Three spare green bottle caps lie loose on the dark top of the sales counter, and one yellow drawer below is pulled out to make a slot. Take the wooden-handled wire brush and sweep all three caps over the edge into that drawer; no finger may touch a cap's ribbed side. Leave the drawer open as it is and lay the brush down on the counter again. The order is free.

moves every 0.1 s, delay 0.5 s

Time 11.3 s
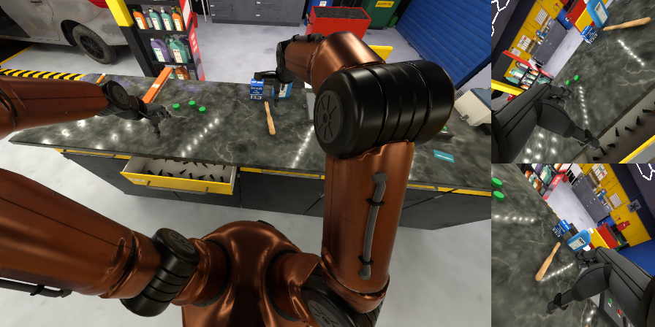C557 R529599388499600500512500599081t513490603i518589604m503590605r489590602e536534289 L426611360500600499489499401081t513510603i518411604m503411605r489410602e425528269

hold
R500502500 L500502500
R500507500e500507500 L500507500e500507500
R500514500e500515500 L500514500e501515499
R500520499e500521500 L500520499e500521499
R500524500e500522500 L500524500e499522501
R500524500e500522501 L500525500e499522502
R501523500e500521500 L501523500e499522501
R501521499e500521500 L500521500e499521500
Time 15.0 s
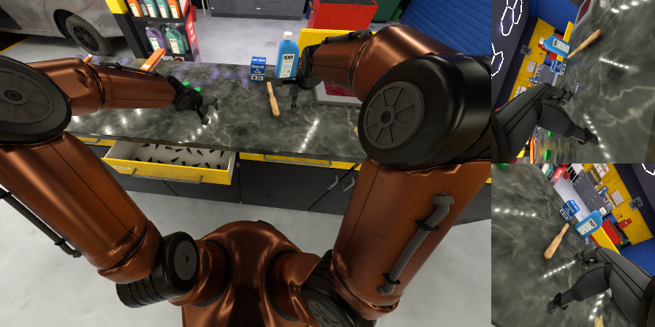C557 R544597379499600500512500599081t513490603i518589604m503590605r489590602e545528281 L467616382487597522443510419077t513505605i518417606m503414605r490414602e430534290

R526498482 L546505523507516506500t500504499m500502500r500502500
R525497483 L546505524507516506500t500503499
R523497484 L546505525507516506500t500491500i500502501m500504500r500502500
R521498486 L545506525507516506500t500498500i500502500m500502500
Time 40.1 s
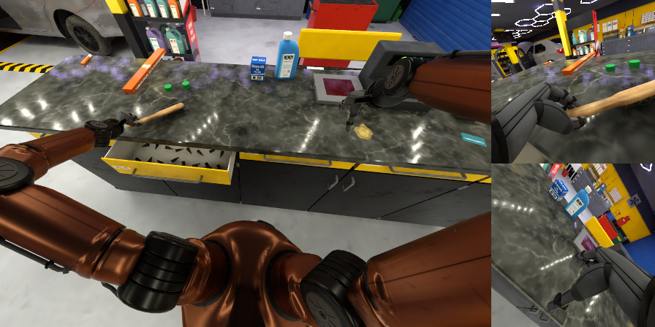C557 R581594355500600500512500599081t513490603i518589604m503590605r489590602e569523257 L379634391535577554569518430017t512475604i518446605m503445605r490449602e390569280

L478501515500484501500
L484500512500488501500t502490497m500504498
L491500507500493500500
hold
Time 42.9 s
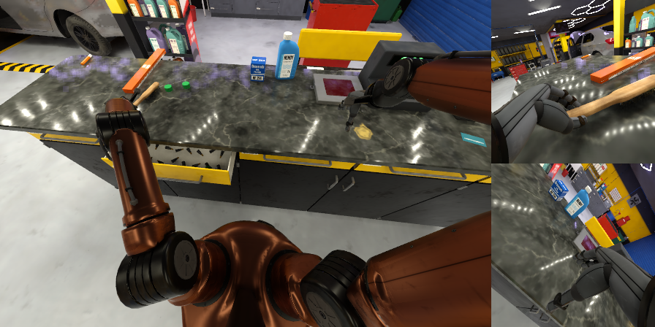C557 R581594355500600500512500599081t513490603i518589604m503590605r489590602e569523257 L364634419502577564594520473017t514475604i518446605m503446604r489451602e427577323

L503498503500518500500t498489497i499507498
L509497499501518500500t498487496i499509498m500504499
L513497496501518500500t498486496
L514498494500518500500t498487496
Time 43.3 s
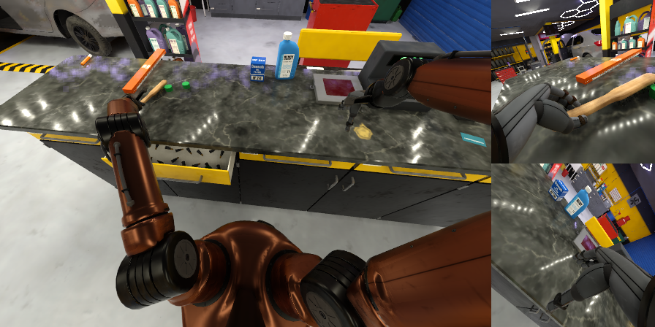C557 R581594355500600500512500599081t513490603i518589604m503590605r489590602e569523258 L370635424511577563590520461017t514475604i518446605m503446604r490452602e426579323

L515499493500519500500t498489497i500507498
L516499492500519500500t498491498i500506498m501503499
L515499489500518500500t498493498i500505498e486510489
L515499487500518500500t498493498i500504499m500502499r500499500e488509489
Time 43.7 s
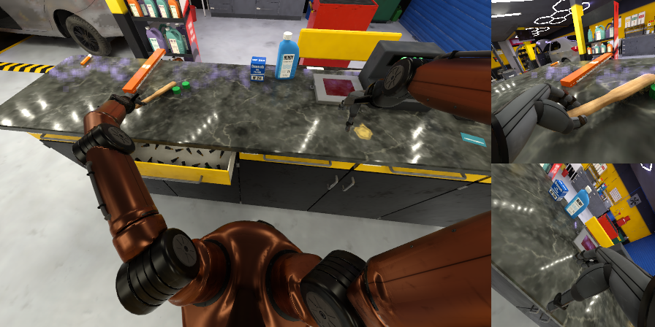C557 R581594355500600500512500599081t513490603i518589604m503590605r489590602e569523257 L373635426527577558577520439016t514475604i518446606m503446605r490452602e412585316

L514500485500518500500t498494498e491507491
L515499483501518500500t498493498e491503493
L514499481500518500500t498492498i500505499
L513499478500518500500t498491497
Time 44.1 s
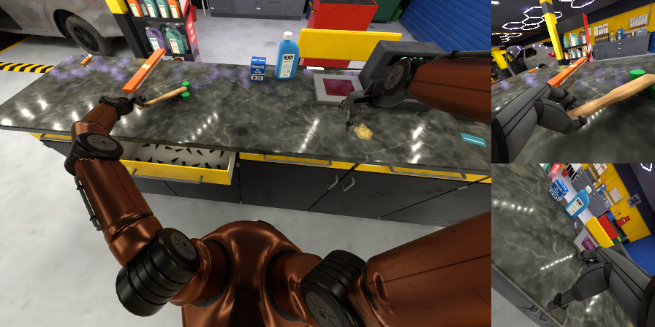C557 R581594355500600500512500599081t513490603i518589604m503590605r489590602e569523257 L381634422542577549557520420017t514476604i518446605m503446605r490451602e406588311

L511499477500518500500
L510499473500517499500t498491498
L507499467500515500500i500506498m501503499
L503499460500511500500t499489497i500507498r500501500
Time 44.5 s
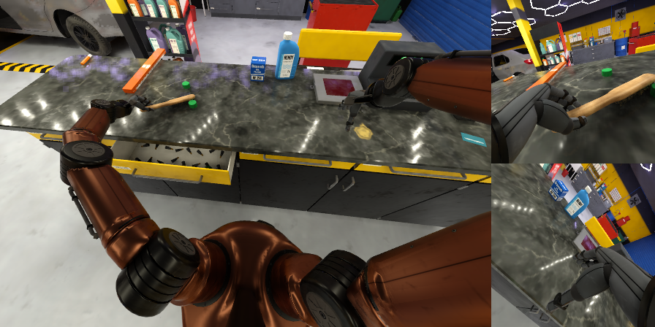C557 R581594355500600500512500599081t513490603i518589604m503590605r489590602e569523257 L387634415553577536534520408017t513476604i518446605m503446604r490450602e401590307

L500499454500506500500t499490497i500506498
L498499450t499491497i499504499
L498499449t499492498m500502499
L498500456
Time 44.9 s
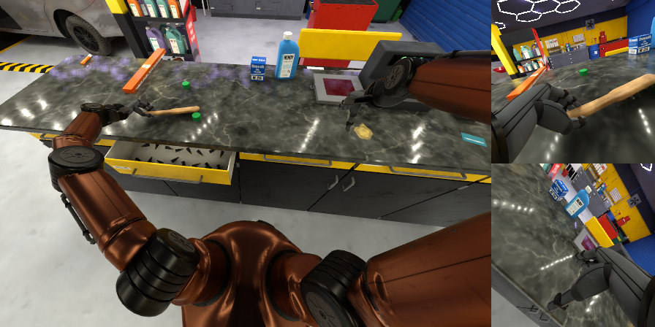C557 R581594355500600500512500599081t513490603i518589604m503590605r489590602e569523257 L392634404561576522510520403017t513476604i518446606m503446605r490450602e397591303

L498500472t499491498i500505499
L498500490499497500500m500503499
L496500507499491500500
L494499517500486500500t499492498m500502499
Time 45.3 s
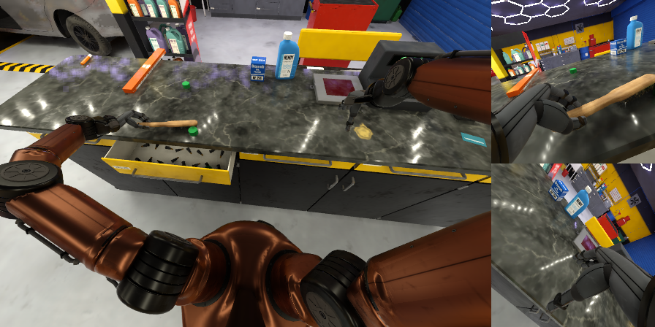C557 R581594355500600500512500599081t513490603i518589604m503590605r489590602e569523257 L392634384562577518503520402017t513476604i518446605m504446605r490450602e388582287

L494499522501483500500t499494498i500503499
L494500524500481500500t500495498i500502499m500502499
L495500524500480500500t501495499
L494499523501480500500t502492498i500503499
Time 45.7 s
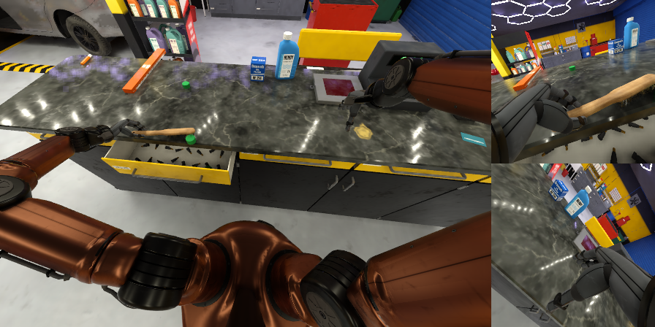C557 R581594355500600500512500599081t513490603i518589604m503590605r489590602e569523257 L391634374561577519506520402017t512476604i518446605m504446605r490450602e385576275

L494499523501480500500t502487497i499505499m500504499r500503499
L494499523500480500500t503482494i499508497m500505498r500504499
L495499523500481500500
L495499523500481501500t502485495i500508498m500506498
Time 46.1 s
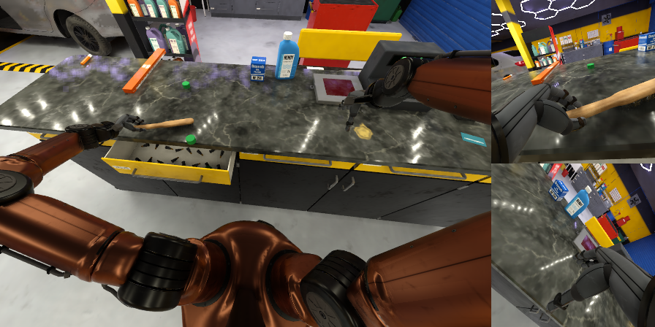C557 R581594355500600500512500599081t513490603i518589604m503590605r489590602e569523257 L388634384554577534531520407018t511476604i518447605m504445605r489449602e386575277

L495500524500480501500t501486496r501504499
L495499524501480500500i499509498
L495500524501481500500t501487496i499508498e520497530
L495500524500481500500t500489497i499505498m500504498e523498532
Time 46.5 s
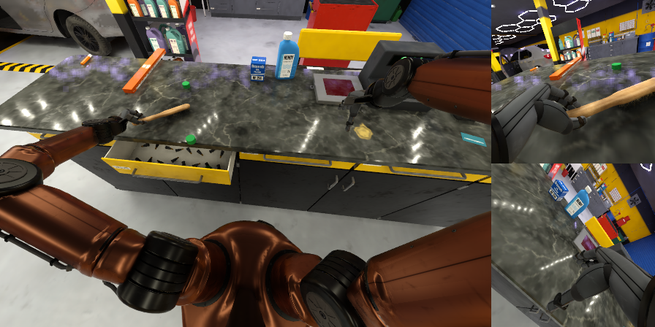C557 R581594355500600500512500599081t513490603i518589604m503590605r489590602e569523257 L385634395542576549557520420016t512475604i518447605m503445605r489450602e389573282

L495499524500481501500t500492498i500504499m500503499r500503499
L495500521500483501500t500494498i500503499m500502499r500502499
L497499517500487500500
L498500510500491500500t500494499i500503499
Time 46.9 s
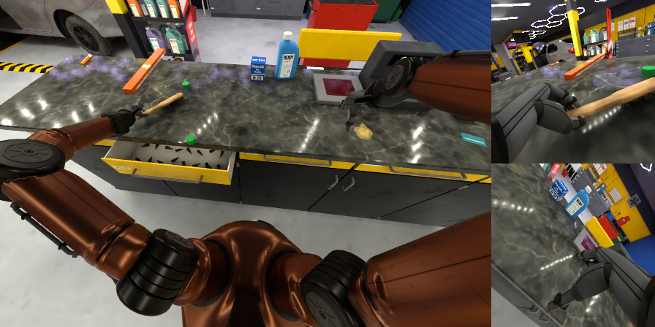C557 R581594355500600500512500599081t513490603i518589604m503590605r489590602e569523257 L382634406526576560577521440016t513475604i518447605m503446605r489451603e394572292

L499500504t500491498i500504499m501503499
Lt501486496i500506498m501504498r501503499
L500499500
Lt500488497m500504499
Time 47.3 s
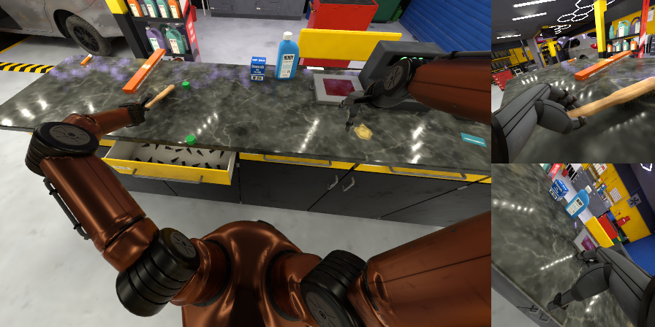C557 R581594355500600500512500599081t513490603i518589604m503590605r489590602e569523257 L379634415509576564590521462017t513476604i518447605m503446605r489451602e404573305

L500499500i499505499
hold
Lt500489497
Lt500493498i500504499m500503499
Lt500495499i500503499e506495503
L501500500t500496499i500502499m500502499r500503499e512491507
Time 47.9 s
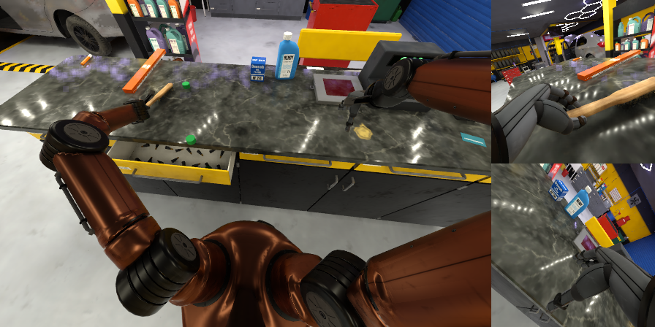C557 R581594355500600500512500599081t513490603i518589604m503590605r489590602e569523257 L379635418506576565592521467016t513475604i518447605m504446605r490451602e407575308

Lr500502499e516489509
Le516490509
Lt500492498e516491508
Lt501489497i499504499m500503499r500502499e516492508
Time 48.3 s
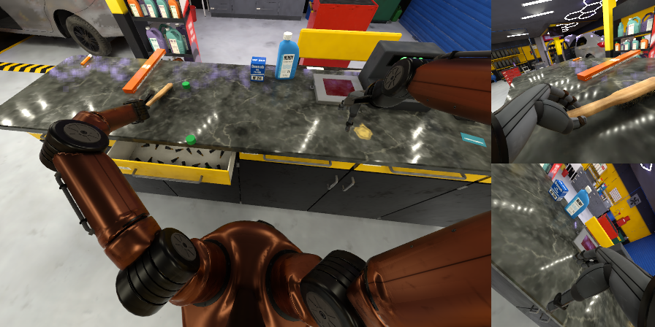C557 R581594355500600500512500599081t513490603i518589604m503590605r489590602e569523257 L379634418506576565592521467017t513475604i518447605m503446605r490451603e407575308

Lt501488497i499505499e517493509
Li499506499r500503499e516494508
Le516496508
Lt500490498i500505499e516497508
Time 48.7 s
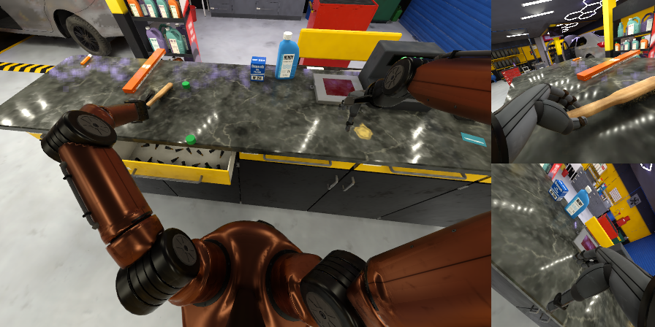C557 R581594355500600500512500599081t513490603i518589604m503590605r489590602e569523257 L379634418506576565592522467017t513477604i518447605m503446605r490451602e412571311

Lt500492498i500504499e515498508
L501500500t500494499i500503499m500502499e514499507
Lt499496499i500502499r501502499e513500507
L501500502499500500500t500493498i500503499e514502508
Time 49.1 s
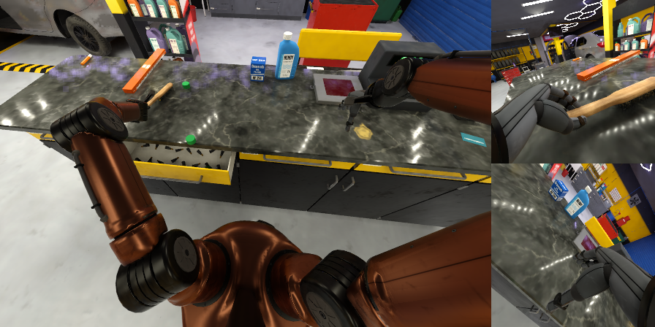C557 R581594355500600500512500599081t513490603i518589604m503590605r489590602e569523257 L379634418506576565592522467016t513475604i518447605m503446605r489451602e419568315

L504500510499500499500t501486496i500507498m501504499r501503499e518509513
L509501520499501498500t502479493i499511497m501506498r501504498e525519518
L512501529498501497500e532533523
L518500532498502497500t501479492i499511496m500507497e532540522
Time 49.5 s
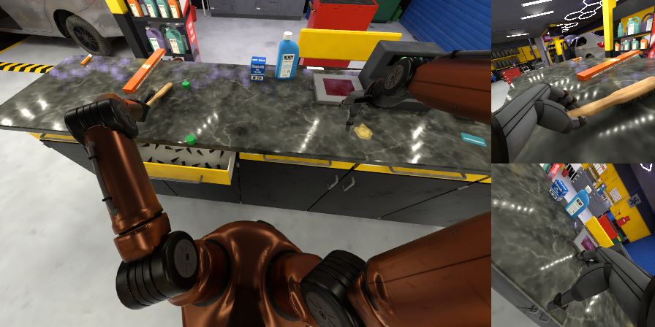C557 R581594355500600500512500599081t513490603i518589604m503590605r489590602e569523257 L379634418506576565592521467017t513476604i518447606m503446605r489451602e425567318

L526500524498502497500e526527514
L526501513499503498500t500481493m500506498e516509506
L516501507499508499500r500502499e494499498
L507501506499514500500e474499493
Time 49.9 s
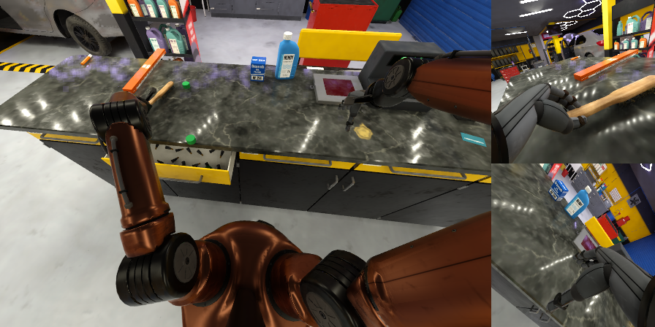C557 R581594355500600500512500599081t513490603i518589604m503590605r489590602e569523257 L380634422507576564592520466016t513475604i518447605m503446605r490451602e433571323

L500499507500516500500e466505492
L500498508500517500500t499482494i500511497e469514493
L505499504500518500500t498482494i500510497e474512493
L511500499500518500500t498483494e479505492
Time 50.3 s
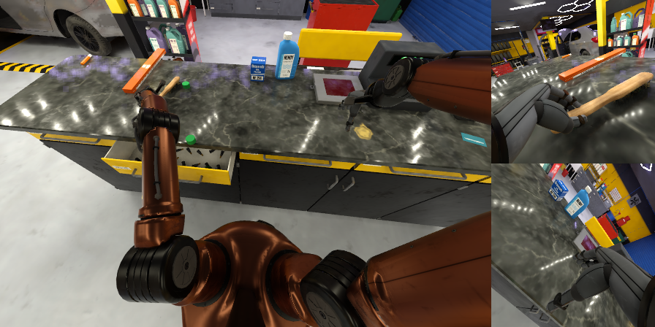C557 R581594355500600500512500599081t513490603i518589604m503590605r489590602e569523257 L390634432513578562592515463015t514475604i518447605m503447605r490452602e444582329

L513497496500518500500i499509497m500505498e483501492
L514498493500518500500t499484495i499508498e486499493
L515499492500518500500t499485495
L516500491500517500500t498485495m501504498
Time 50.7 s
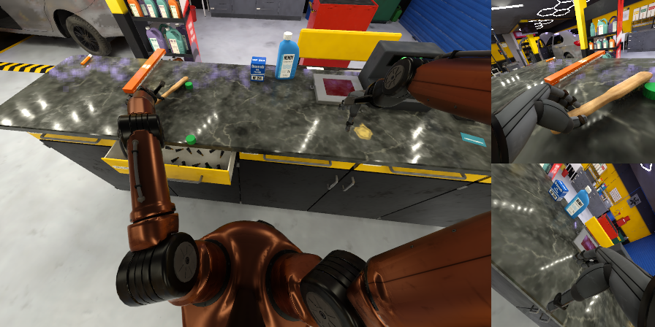C557 R581594355500600500512500599081t513490603i518589604m503590605r489590602e570523257 L393634436526578557581515443015t514475604i518447605m503447605r490452602e432584327

L515499489500517500500t498486495
L514499487500518500500t498486496i499507498
L514499485500518500500i499508498m500504499
L513500484500518500500t498483494i499509497
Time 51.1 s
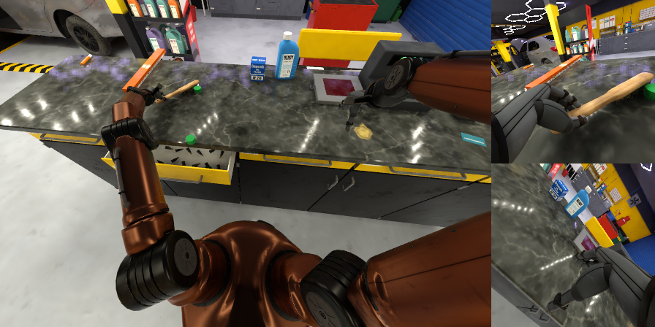C557 R581594355500600500512500599081t513490603i518589604m503590605r489590602e569523257 L398634434540578548563514424015t513475604i518447605m503447605r490452602e425585324

L513499482500518500500m500505499
L512500480500518500500t498484494
L511499479500518500500t498485495i500508498
L509500477499517501500
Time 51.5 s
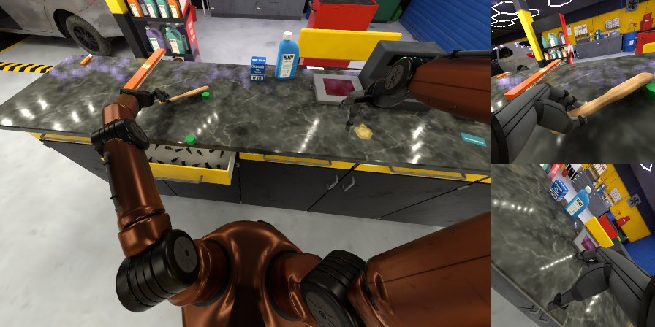C557 R581594355500600500512500599081t513490603i518589604m503590605r489590602e569523257 L405634429551578536542515410016t513475604i518447605m503447604r490452602e420585321

L508499475499517500500m501504498
L505499471500517500500t498486495
L500500464500512500500i500507498
L496500457500506500500r500501499
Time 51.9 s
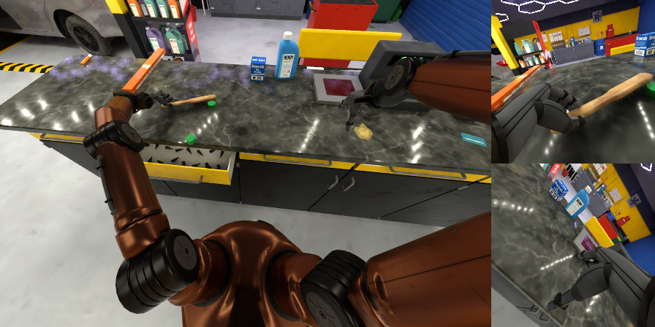C557 R581594355500600500512500599081t513490603i518589604m503590605r489590602e569523257 L411634421559577522517515403015t513475604i517447605m503447605r490452602e417585319

L493499452t498483495i500508498
L493499451t498481493i499509497m500505498r500502499
L493499452t498480493
L493500455t499481493
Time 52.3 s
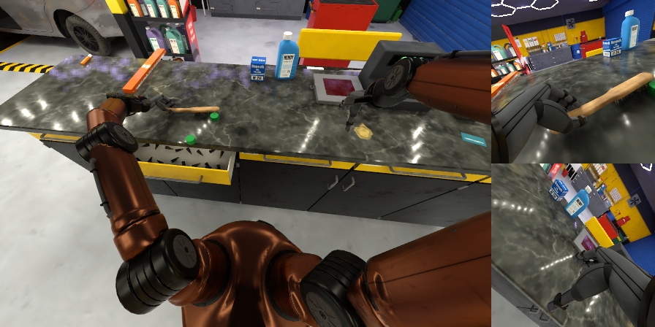C557 R581594355500600500512500599081t513490603i518589604m503590605r489590602e569523257 L414634410563578506492515401016t513475604i518447605m504447605r490452602e414584317

L494500464t499482494r501502499
L496500475
L498500487499501501500
L499500496
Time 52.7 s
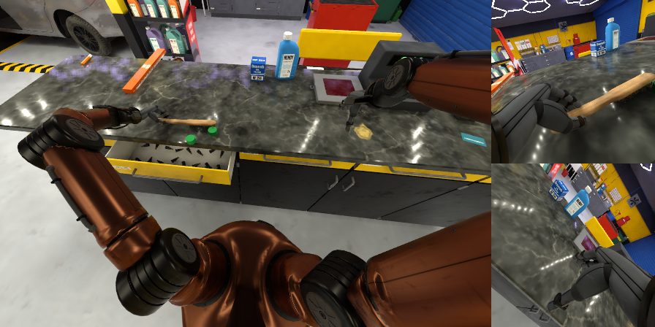C557 R581594355500600500512500599081t513490603i518589604m503590605r489590602e569523257 L412634390563577504487515402016t513475604i518447605m504447605r489452602e406568305

hold
hold
hold
Lt499483494i500508498
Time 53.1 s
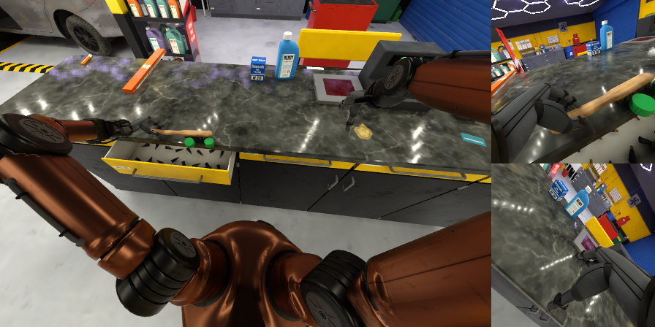C557 R581594355500600500512500599081t513490603i518589604m503590605r489590602e569523258 L410634375563577504487515402015t513475604i517447605m503447605r490452602e403559295

hold
hold
L500499499
hold
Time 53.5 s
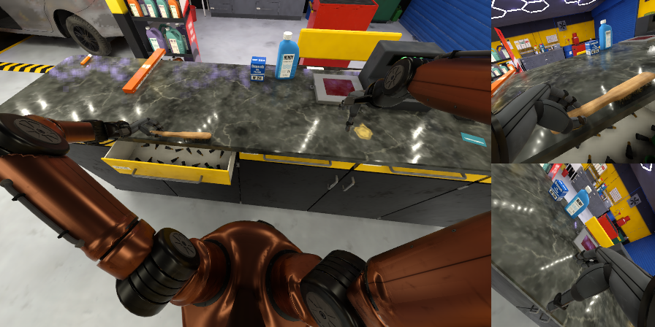C557 R581594355500600500512500599081t513490603i518589604m503590605r489590602e569523257 L409634374563578503487514402015t513475604i517447605m503447605r490451602e403559294

hold
L500500501
L501500507
L502500515
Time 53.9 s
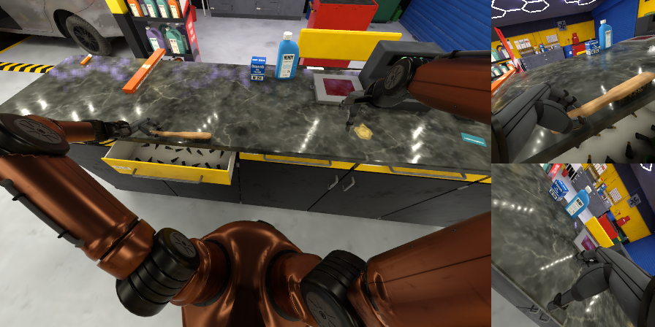C557 R581594355500600500512500599081t513490603i518589604m503590605r489590602e569523257 L409634374563578503487514402016t513475604i518447605m503447605r490451602e403559294

L503499522499501500500
L503499527498500500500
L503499529
L503499528499500501500t501484495i499506498
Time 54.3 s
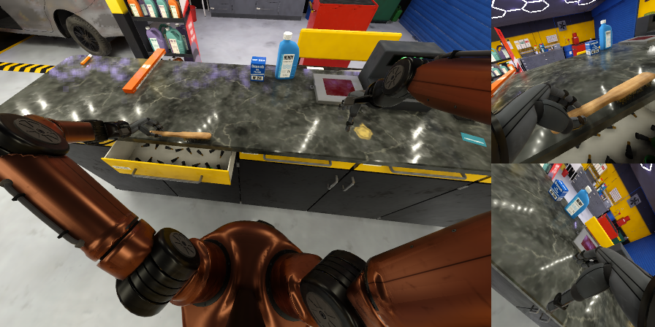C557 R581594355500600500512500599081t513490603i518589604m503590605r489590602e569523257 L409634374563578503487514402016t513475604i518447605m503447605r490451602e403559294

L503500523
L502500517
L501499509500499500500
Lt502482494i500507498
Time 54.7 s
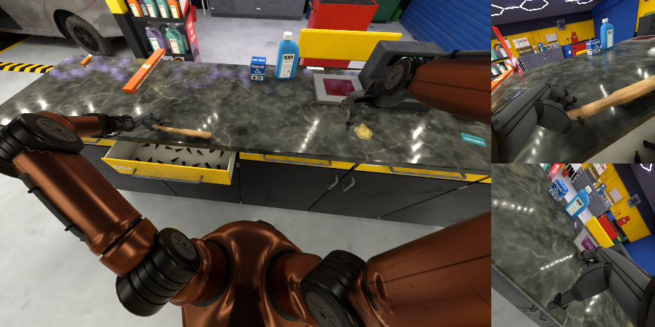C557 R581594355500600500512500599081t513490603i518589604m503590605r489590602e569523257 L410634382563577501486513402016t511475604i518448605m503446605r490450602e405564300

hold
L500500500t503481494
Li499508498
Lm500507497
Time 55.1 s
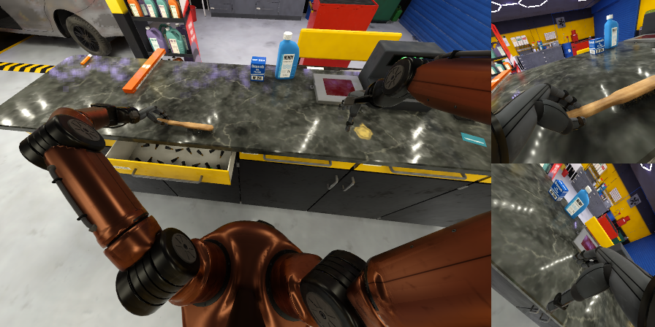C557 R581594355500600500512500599081t513490603i518589604m503590605r489590602e569523257 L411634392563578500486512402016t511475604i518448605m503446605r490450602e407570307

Lt502485495i499506498m500505498r500503499
Lt500495499i500502499m500502499r500501500
Lt500501500i500499500m500499500r500499500
Lt500503500i500497500m500497500r500497500
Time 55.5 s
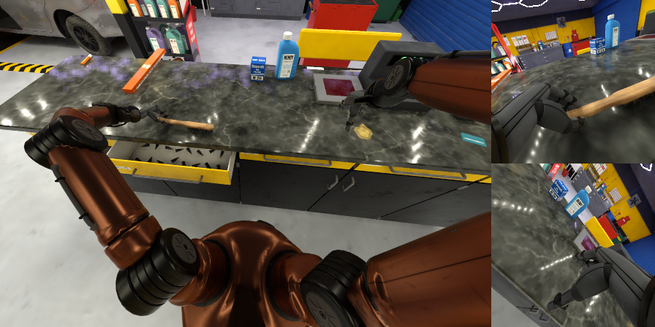C557 R581594355500600500512500599081t513490603i518589604m503590605r489590602e569523257 L412634393563578500486511402016t511475604i518448605m503446605r490450602e408571308

Lt500505500i500495500m500495500r500495500
L500499500t501515500i500483500m500485500r500480499
Lt501513500i500485500m500488500r500483499
Lt501509500i500490500r500489499
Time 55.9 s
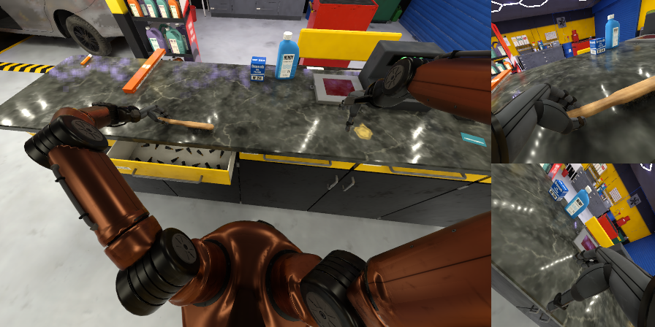C557 R581594355500600500512500599081t513490603i518589604m503590605r489590602e569523257 L412634393563578500486511402017t511476604i518447605m503446605r489449603e408571308

Lt501502500r500497500
hold
L500498500t500502500i500498500m500497500r500498500
L500491500
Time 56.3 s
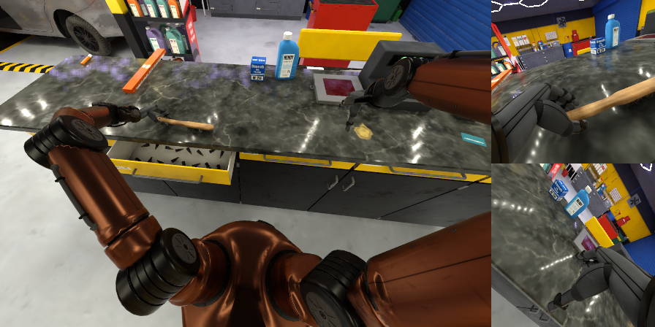C557 R581594355500600500512500599081t513490603i518589604m503590605r489590602e569523257 L412634393563578500486511402037t512485605i518437606m503436605r489437603e408571307

L500482499t500505500i500495500m500495500r500495500
L500472496t500506500i500495500m500495500r500494500
L499464491t500506500i500495500m500495500r500494500
L498461482t500507500i500494500m500494500r500494500
L498463473t500506500i500494500m500494500r500495500
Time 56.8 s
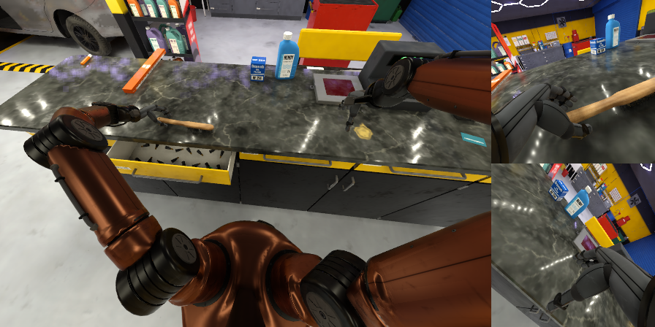C557 R581594355500600500512500599081t513490603i518589604m503590605r489590602e569523257 L412634393563578500487511402049t512491605i518430605m503430605r489430602e408571307

L497467470t500506500i500494500m500494500r500494500
L497470471t500505500i500495500m500495500r500495500e507472478
L498478478e507479484
L499485486
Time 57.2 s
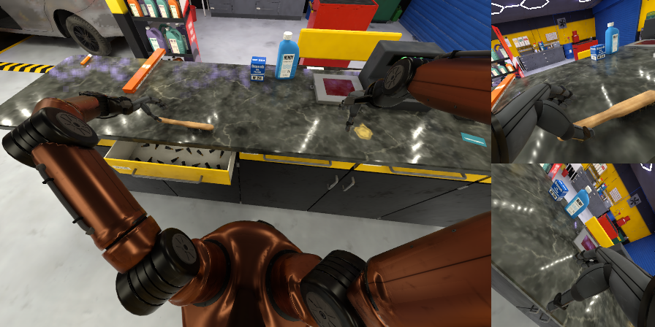C557 R581594355500600500512500599081t513490603i518589604m503590605r489590602e569523257 L411621391563578501487511402061t512497605i518424606m503424605r489423602e409564304

L499492493
hold
hold
L500500500
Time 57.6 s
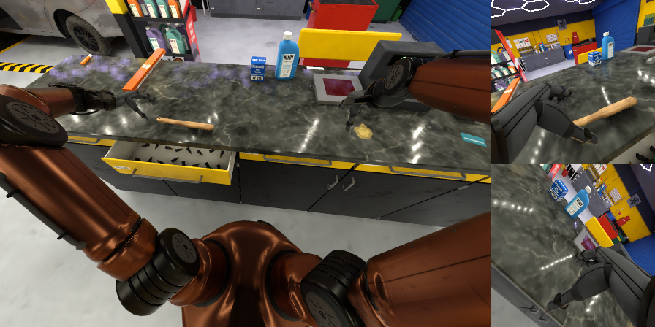C557 R581594355500600500512500599081t513490603i518589604m503590605r489590602e569523258 L410607379563578501487512402076t512505605i518416606m503417605r489416602e411550294

hold
hold
hold
hold
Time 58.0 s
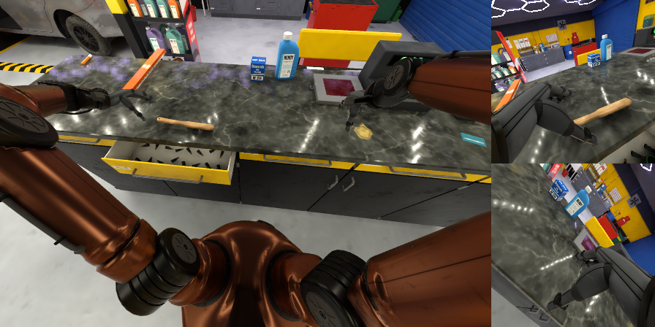C557 R581594355500600500512500599081t513490603i518589604m503590605r489590602e569523257 L410604376563578501487511402077t512506605i518416606m503416605r489416602e412546291

hold
hold
hold
hold
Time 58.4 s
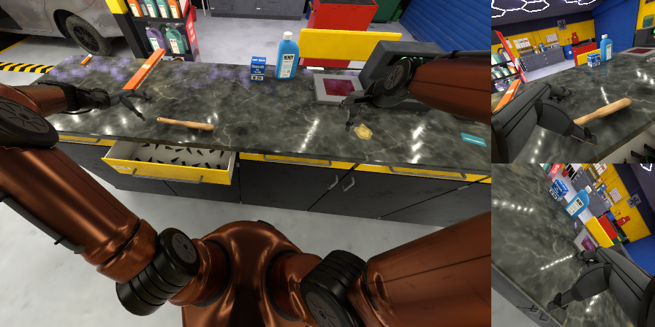C557 R581594355500600500512500599081t513490603i518589604m503590605r489590602e569523257 L410604376563578501487511402077t512506605i518416606m503416605r489416602e412546291

hold
hold
hold
hold
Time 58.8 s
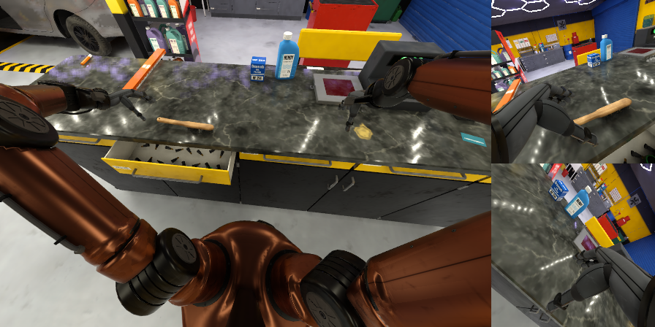C557 R581594355500600500512500599081t513490603i518589604m503590605r489590602e569523257 L410604376563578501487511402077t512506605i518416606m503416605r489416602e412546291

done
